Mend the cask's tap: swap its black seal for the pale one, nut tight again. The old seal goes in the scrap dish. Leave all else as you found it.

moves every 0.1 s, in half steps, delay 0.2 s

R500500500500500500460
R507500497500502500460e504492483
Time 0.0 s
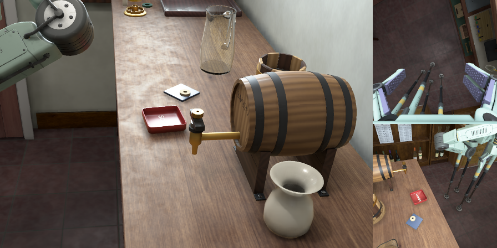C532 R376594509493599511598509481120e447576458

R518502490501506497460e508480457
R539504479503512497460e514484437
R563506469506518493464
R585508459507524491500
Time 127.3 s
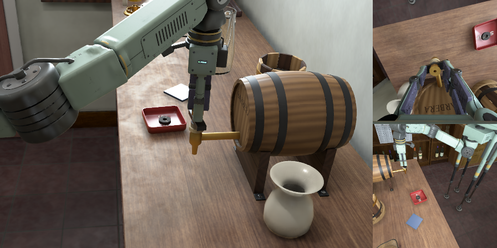C532 R512615453500600500495500600036e450583395

R500500500500500500485
hold
hold
hold
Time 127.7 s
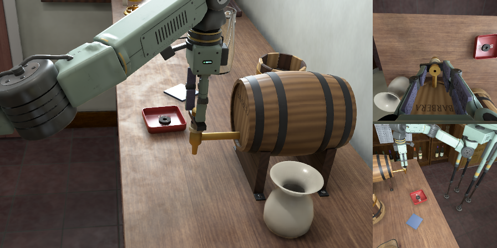C532 R512615454500600500482500598036e450582395

R500500500500508500500
R500500500500546500500
R500500500500588500497
R500500500500610500500
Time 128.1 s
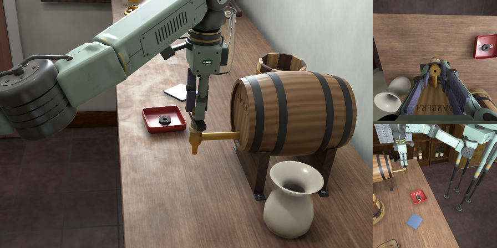C532 R512615453500600500484500599024e450582395

R500500500500616500500
R500500500500618500500
R501500502500618500500
R501500502500618500500
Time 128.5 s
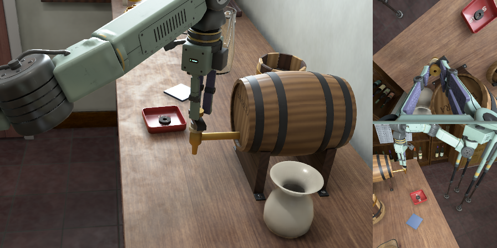C532 R512615453500600500550500586023e449580395

R503500501500616500500e490476502
R503500501500616500500
R503500501500618500500
R503500501500616500500
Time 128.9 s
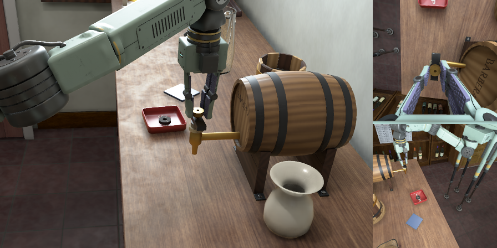C532 R512615453500600500598500522023e447576395

R503500501500616500500e495490504
R503500501500616500500e501500502
R502500499500614500500
R502500499500616500500e501498502
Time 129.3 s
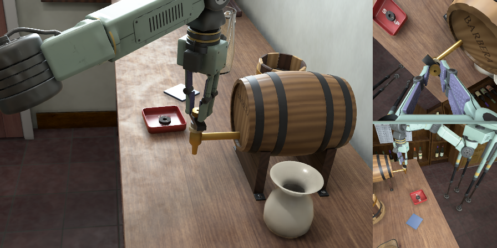C532 R512615454500600500582500442023e446572395

R502500499500616500500e501502502
R502500499500618500500
R502500499500616500500e503502501
R502500499500616500500
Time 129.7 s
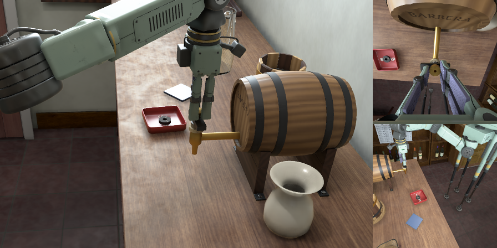C532 R512615454500600500514500401023e445572395

R502500499500616500500e500500500
R502500499500618500500e504506498
R502500499500616500500
R501500497500616500500e498494501
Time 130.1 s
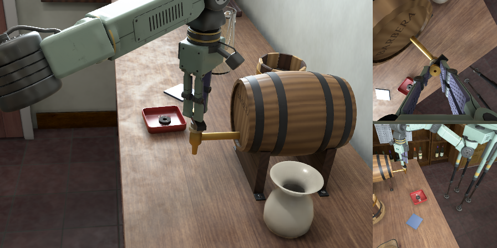C532 R512615454500600500436500423023e445572395

R501500497500618500500e500502500
R499500498500614500500
R500500500500606500500
R500500500498572501500
